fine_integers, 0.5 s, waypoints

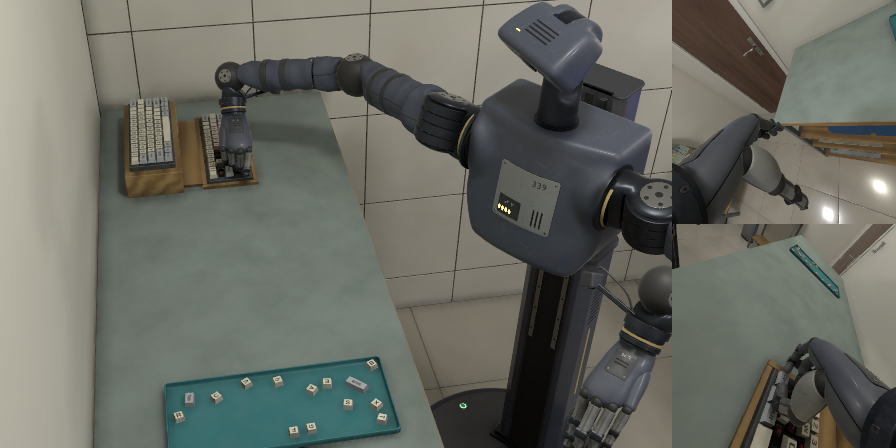R 163 -723 22, 0 -1 -100, 62 79 0, 8, tips 17 31 106, 18 62 108, 6 45 63, -10 43 56, -22 42 51. L 460 351 223, 0 0 -100, -100 0 0, 96, tips 15 12 123, 21 -106 124, 4 -106 125, -13 -107 122, -28 -104 102. Base. Camera 1396 694 1284, -59 -54 -61, -68 74 1
16302,-72261,2202,10269,29658,-70,762,1746,3095,10647,1775,6239,10804,622,4476,6259,-1017,4337,5569,-2193,4175,5099,45992,35066,22312,22213,-22211,4,9600,1510,1198,12309,2108,-10567,12423,400,-10621,12529,-1252,-10688,12155,-2813,-10439,10221,0,0,0

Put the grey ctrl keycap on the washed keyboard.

16285,-72265,2167,10274,29662,-66,1130,1746,2895,10647,1775,6439,10804,622,4479,6250,-1030,4367,5544,-2125,4088,5179,45997,35053,22313,22214,-22210,2,9600,1510,1198,12309,2108,-10567,12423,400,-10621,12529,-1252,-10688,12155,-2813,-10439,10221,0,1,1
